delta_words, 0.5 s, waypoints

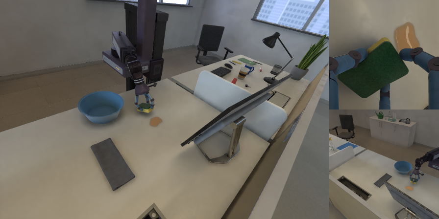R -25 600 749, 37 88 -29, -13 -26 -96, 58, tips 0 -37 147, 31 18 146, -33 21 147. Camera 653, 9 63 77, 99 -14 0

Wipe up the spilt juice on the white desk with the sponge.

R left 5 up 31 near 88 tipnear 8 cw 18 tipright 10 close 16t500506499i495497499m507494498
